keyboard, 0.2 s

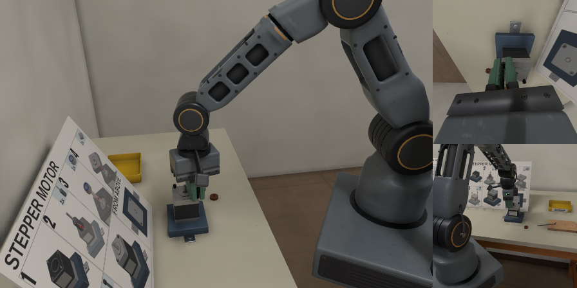R -48 460 644, 0 100 0, -93 0 -37, 7. Base. Camera 560, 0 47 88, 100 1 0

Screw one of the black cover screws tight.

> e26 x7
